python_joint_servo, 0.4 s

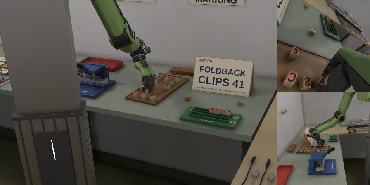R joints 7 19 62 -102 140, 302 -385 34, -4 7 -100, -86 -51 0, 8, tips 15 30 124, 15 62 125, 7 44 68, -10 40 60. Torso joints 923. Base. Camera -1488 -347 813, 91 0 -41, -2 -100 -6
arm.servo_j([0.124, 0.332, 1.079, -1.778, 2.436])
arm.gripper.move(0.008)
arm.move_thumb(0.015, 0.030, 0.124)
arm.move_index(0.015, 0.062, 0.125)
arm.move_middle(0.007, 0.044, 0.068)
arm.move_ring(-0.010, 0.040, 0.060)
torso.move(0.923)
base.move(0.000, 0.000, 0.000)

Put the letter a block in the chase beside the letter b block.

arm.servo_j([0.089, 0.343, 1.185, -1.842, 2.442])
arm.gripper.move(0.000)
arm.move_thumb(0.015, 0.040, 0.122)
arm.move_index(0.017, 0.052, 0.122)
arm.move_middle(0.007, 0.044, 0.064)
arm.move_ring(-0.010, 0.041, 0.057)
